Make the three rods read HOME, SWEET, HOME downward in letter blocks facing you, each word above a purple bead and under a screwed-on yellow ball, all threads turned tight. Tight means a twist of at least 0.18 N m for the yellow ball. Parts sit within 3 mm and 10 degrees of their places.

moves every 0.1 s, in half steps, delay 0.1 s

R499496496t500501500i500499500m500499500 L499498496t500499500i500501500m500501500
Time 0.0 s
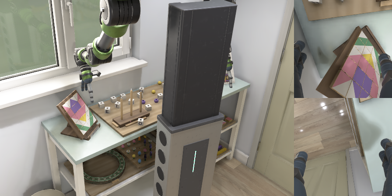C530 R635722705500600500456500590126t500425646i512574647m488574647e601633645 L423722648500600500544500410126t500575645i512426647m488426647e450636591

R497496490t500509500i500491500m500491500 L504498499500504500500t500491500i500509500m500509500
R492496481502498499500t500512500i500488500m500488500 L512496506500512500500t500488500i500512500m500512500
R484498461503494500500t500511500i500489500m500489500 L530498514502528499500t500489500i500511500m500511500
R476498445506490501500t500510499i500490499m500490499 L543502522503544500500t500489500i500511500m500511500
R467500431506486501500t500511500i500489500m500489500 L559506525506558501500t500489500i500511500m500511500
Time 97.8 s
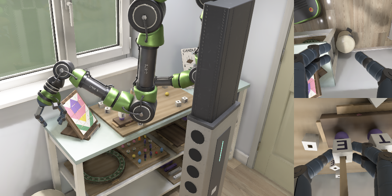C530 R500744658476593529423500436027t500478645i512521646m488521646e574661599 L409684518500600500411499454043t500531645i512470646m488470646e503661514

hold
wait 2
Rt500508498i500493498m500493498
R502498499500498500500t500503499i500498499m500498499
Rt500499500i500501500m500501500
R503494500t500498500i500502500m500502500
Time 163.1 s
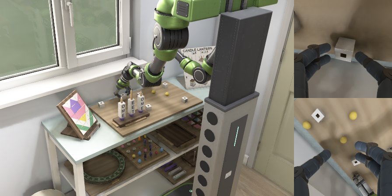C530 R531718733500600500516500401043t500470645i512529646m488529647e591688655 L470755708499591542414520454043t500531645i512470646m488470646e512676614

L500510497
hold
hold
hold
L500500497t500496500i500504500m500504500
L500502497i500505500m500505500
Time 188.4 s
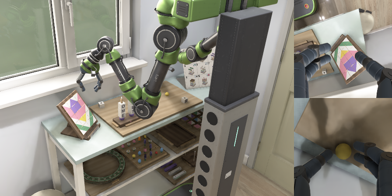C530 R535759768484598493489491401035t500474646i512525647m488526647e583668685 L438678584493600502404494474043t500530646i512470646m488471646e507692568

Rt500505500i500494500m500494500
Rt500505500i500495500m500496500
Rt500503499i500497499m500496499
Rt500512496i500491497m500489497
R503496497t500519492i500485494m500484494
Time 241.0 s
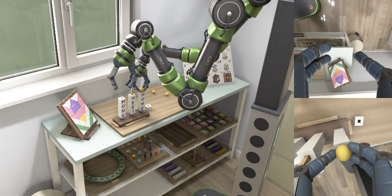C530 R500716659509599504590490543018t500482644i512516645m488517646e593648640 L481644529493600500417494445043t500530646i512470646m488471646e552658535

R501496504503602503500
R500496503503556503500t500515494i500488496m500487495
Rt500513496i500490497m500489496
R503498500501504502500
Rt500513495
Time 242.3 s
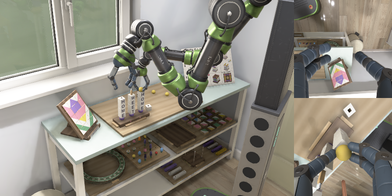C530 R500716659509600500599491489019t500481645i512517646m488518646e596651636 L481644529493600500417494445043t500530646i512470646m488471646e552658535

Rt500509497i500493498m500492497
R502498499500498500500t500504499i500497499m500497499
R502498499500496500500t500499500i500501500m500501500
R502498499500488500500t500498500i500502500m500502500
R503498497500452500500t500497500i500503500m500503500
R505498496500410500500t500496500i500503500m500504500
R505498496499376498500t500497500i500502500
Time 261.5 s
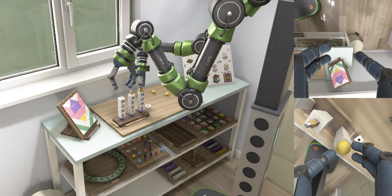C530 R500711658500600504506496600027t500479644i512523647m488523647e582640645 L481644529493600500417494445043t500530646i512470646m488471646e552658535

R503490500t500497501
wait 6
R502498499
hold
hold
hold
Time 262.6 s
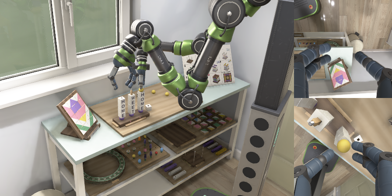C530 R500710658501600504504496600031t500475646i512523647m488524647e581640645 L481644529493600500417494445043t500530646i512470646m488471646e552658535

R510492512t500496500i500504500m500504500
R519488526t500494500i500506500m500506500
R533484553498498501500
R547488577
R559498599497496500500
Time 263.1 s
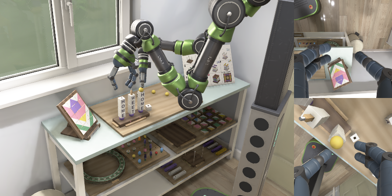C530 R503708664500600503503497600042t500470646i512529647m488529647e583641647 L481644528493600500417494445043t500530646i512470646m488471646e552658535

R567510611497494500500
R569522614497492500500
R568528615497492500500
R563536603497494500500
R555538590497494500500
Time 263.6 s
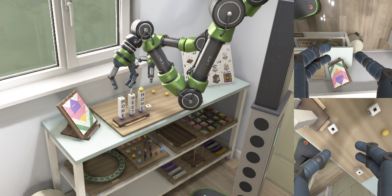C530 R516712687500600501498499600043t500469646i512529647m488530647e588640657 L481644529493600500417494445043t500530646i512470646m488471646e552658535

R540536565
R527530540
R514518520
hold
R503500500
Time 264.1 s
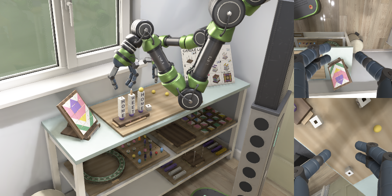C530 R523718699500600500496500600043t500469646i512529647m488530647e587636665 L481644529493600499417494445043t500530646i512470646m488471646e552658535

hold
hold
hold
B500500501
B502497510
B506493526
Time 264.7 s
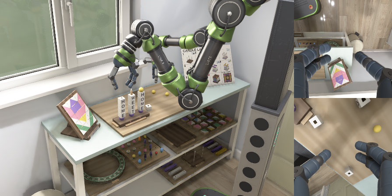C530 R523719699500600500496500600043t500469646i512529647m488530647e587636665 L481644529493600499417494445043t500530646i512470646m488471646e552658535

B510488544
B513485558
B515483566
B516483567
B514484562
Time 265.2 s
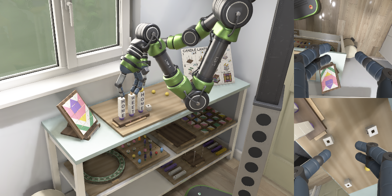C530 R499719687500600500478500598043t500469646i512529647m488530647e571635666 L489644512493600498428494431043t500530646i512470646m488471646e557658532

B511487551
B507491536
B504496517
hold
hold
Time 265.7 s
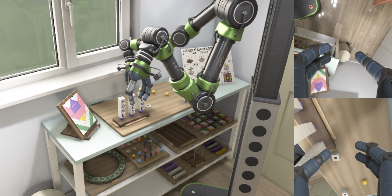C530 R484719676500600500465500594043t500469646i512529647m488530647e555636664 L497644501493600497438494422043t500530646i512470646m488471646e563658530

hold
hold
hold
R515502509504492512500t500503500i500498500m500498500
R529504517508482522500t500509498i500493499m500493499
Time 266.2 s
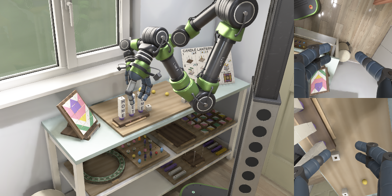C530 R484718676500600500465500594043t500469646i512529647m488530647e555636664 L497644501494600497438494422043t500530646i512470646m488471646e562658530

R559512535514464530500t500504499i500497499m500497499
R577520551521450529500t500511497i500491498m500491498
R596532564525438521500t500497501i500502501m500501501
R600538573527432511500m500502501
R603542576528428503500
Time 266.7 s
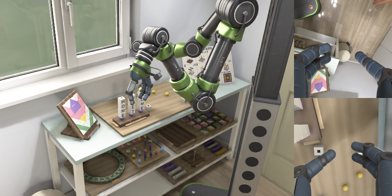C530 R497723686479597509439480577030t500477644i512524646m488524646e574649660 L497644501493600497438494422043t500530646i512470646m488471646e562658530

R603544576529428497500i500502500
R603544576526428491500
R603542576523428484500
R601540577518428478500
R601542577513426474500
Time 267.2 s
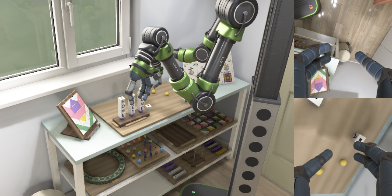C530 R519732703477596514409473530037t500472645i512527646m488526647e588656658 L497644501494600497438494422043t500530646i512470646m488471646e562658530

R601542577509426472500
R600544579507426477500
R595546572508432481500
R584548566508440488500
R563546546508456494500
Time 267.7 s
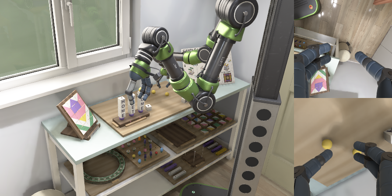C530 R540741719486599510403489477037t500472645i512527646m488526647e594657659 L497644502494600497438494422043t500530646i512470646m488471646e562658530

R540538530506470498500
R520522515
R507510505503494500500
hold
R502500499
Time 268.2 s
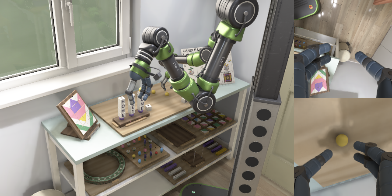C530 R547748725486598511409491460037t500472645i512527646m488526647e598658658 L497644502494600497438494422043t500530646i512470646m488471646e562658530

hold
hold
hold
R502510499
R502522499
R500536500
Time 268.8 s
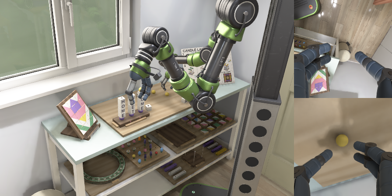C530 R547748725486598511409491461037t500472645i512527646m488526647e598658658 L497644501493600497438494422043t500530646i512470646m488471646e562658530

R500540500
R501538502
R503532500
R503524500
R502516499
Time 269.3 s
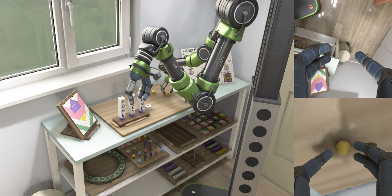C530 R547756725486598511409491460037t500472645i512527646m488526647e594656661 L497644502494600497438494422043t500530646i512470646m488471646e562658530

R502510499
hold
R502500499
hold
hold
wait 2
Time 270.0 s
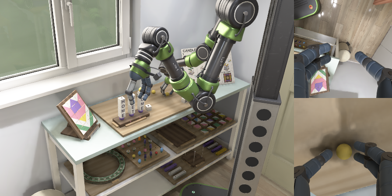C530 R547758725486598511409491461037t500472645i512527646m488526647e593656663 L497644502494600497438494422043t500530646i512470646m488471646e562658530

R500498497
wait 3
R503500500t500504500i500496500m500496500
R503502500t500505500i500490500m500495500
Rt500505500i500495500m500495500
R503502500t500505500i500495500m500495500
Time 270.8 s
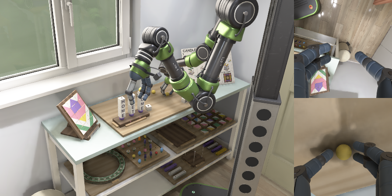C530 R547759724486598511409491461032t500475645i512524647m488524647e593656663 L497644501493600497438494422043t500530646i512470646m488471646e562658530

Rt500505500i500497500m500495500
Rt500504499i500497499m500497499
Rt500513495i500489497m500490497
R500498500t500522490i500482493m500483493
R500494500
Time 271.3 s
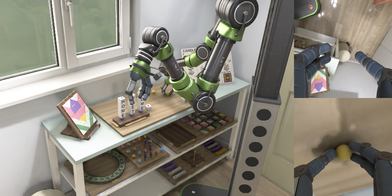C530 R547759724486598511409491461021t500481645i512518646m488519646e593656663 L497644501493600497438494422043t500530646i512470646m488471646e562658530

R500490500t500514495i500488496m500487496
R499480496500498500500t500512496
R495468491500494500500m500488496
R484446477500482497500
R470428463501470494500i500489496
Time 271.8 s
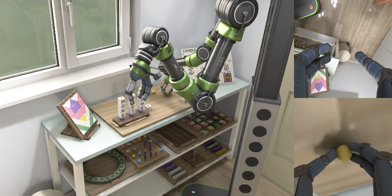C530 R546756724486598511409491460019t500482644i512517646m488518646e594657661 L497644502494600497438494422043t500530646i512470646m488471646e562658530

R452418444499454493500t500512496m500489496
R440418430499442493500t500514495i500488496m500488496
R434422422499434493500t500515494i500487495m500486495
R432426419499432493500t500517493i500485495m500485494
R430426417498432494500i500486495
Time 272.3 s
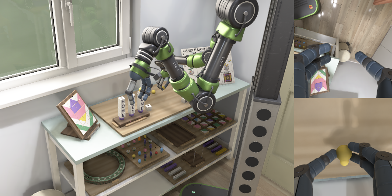C530 R536740712488599506427496432019t500482644i512517646m488518646e600659652 L497644501494600497438494422043t500530646i512470646m488471646e562658530

R430426417498430494500
R429426419496430495500
R430426420495430497500
R430426420495432497500
R430426417494432499500
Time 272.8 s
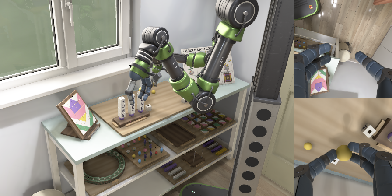C530 R521724694491600499471497404018t500482644i512517646m488518646e601660648 L497644501494600497438494422043t500530646i512470646m488471646e562658530

R430426417494430499500t500514495i500488496m500488496
R430426417494430502500t500512496i500489496m500489496
R430424420494430502500t500510497i500490497m500490497
R430426420493432503500
R429430419493432503500i500491497
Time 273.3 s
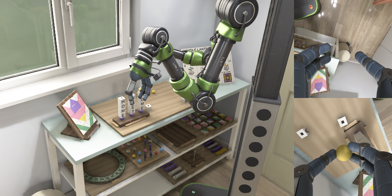C530 R505708676494600492522493403019t500482644i512517646m488518646e597659646 L497644501494600497438494422043t500530646i512470646m488471646e562658530

R426436416493434503500
R424456412494440505500t500511496
R423478408494446505500t500510497m500491497
R422508407494458505500i500492497
R423530408494466505500t500511496i500490497m500490497
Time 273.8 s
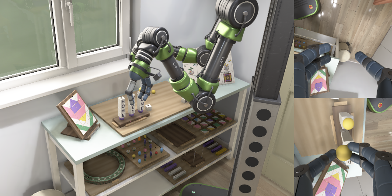C530 R489697657498599486564491424019t500481645i512517646m488518646e586656645 L497644501494600497438494422043t500530646i512470646m488471646e562658530

R429546416495474504500t500513495i500489496m500489496
R438552427495480504500t500515495i500488496m500488496
R456548446498486504500t500514495
R472538466498492504500
R490522485500496503500
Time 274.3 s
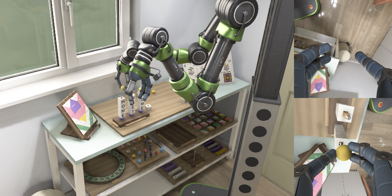C530 R474706640499598482579490439019t500482645i512517646m488518646e575652641 L497644501494600497438494422043t500530646i512470646m488471646e562658530

Rt500508497i500492497m500492497
hold
R501500502
R501500502t500509497
Rt500511496
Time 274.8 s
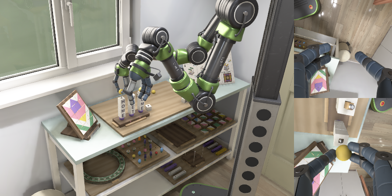C530 R472709637498598482580491441019t500481645i512517646m488518646e574651641 L497644501494600497438494422043t500530646i512470646m488471646e562658530

Ri500491497m500491497
hold
R504498502
R505498503
hold
hold
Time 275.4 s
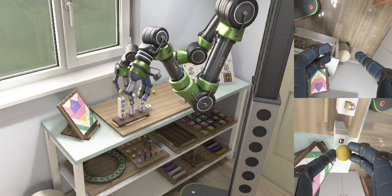C530 R472709638498598482580491440019t500481645i512517646m488518646e574651641 L497644501494600497438494422043t500530646i512470646m488471646e562658530

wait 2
R503502500
R503506500
R503510500
R501510502
R501510502
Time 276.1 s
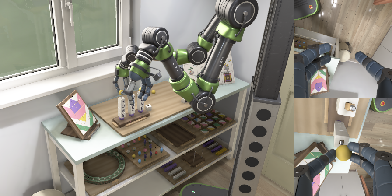C530 R472710638498598482580491440019t500481645i512517646m488518646e574651641 L497644501494600497438494422043t500530646i512470646m488471646e562658530

R501510502
R504510502
R504510502
R504510502
R503510500
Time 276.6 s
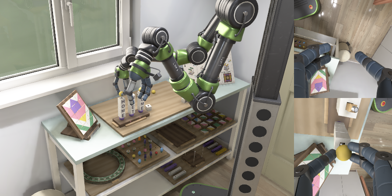C530 R472713638498598482580491440019t500481645i512517646m488518646e574651641 L497644501494600497438494422043t500530646i512470646m488471646e562658530

R501510502
R501510502
R501510502
R503510500
hold
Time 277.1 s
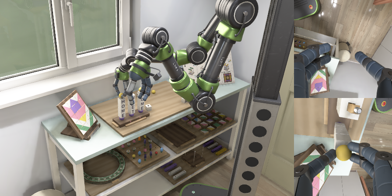C530 R472715638498598482580491440019t500481645i512517646m488518646e574651641 L497644501494600497438494422043t500530646i512470646m488471646e562658530

hold
Rt500511496i500490496
Rt500513495i500489495m500489496
Rt500515494i500487495m500487495
Rt500512496i500490497m500490497
R502500499500498500500t500504499i500497499m500497499
R500498497503496497500t500499500i500501500m500501500
R497498497507496492500t500498500i500502500m500502500
R497496497511490488500t500497500i500503500m500503500
